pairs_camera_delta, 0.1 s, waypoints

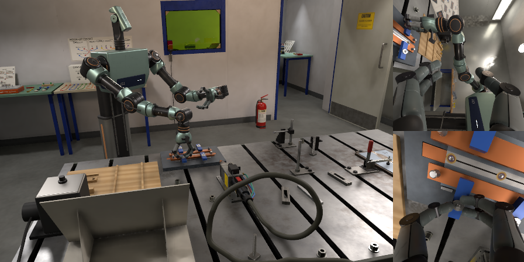R -70 144 1555, -2 96 29, 86 -13 50, 12, tips 0 -17 130, 12 10 130, -12 13 130. L 15 -185 1717, -66 32 -68, -11 -94 -32, 64, tips 0 41 146, 12 -40 147, -12 -40 147. Base. Camera 707, -4 -94 -34

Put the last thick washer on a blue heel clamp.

R: rotation rx=-0.8 ry=+0.1 rz=+0.0 grip=+2 thumb thumb_x=+0 thumb_y=-2 thumb_z=+0 index index_x=+0 index_y=+2 index_z=+0 middle middle_x=+0 middle_y=+2 middle_z=+0 | L: position x=+0 y=+0 z=+0 rotation rx=+0.5 ry=-0.1 rz=-0.3 grip=-1 thumb thumb_x=+0 thumb_y=-1 thumb_z=+0 index index_x=+0 index_y=+0 index_z=+0 middle middle_x=+0 middle_y=+0 middle_z=+0 | base forward=+0 left=+0 turn_left=+0.0
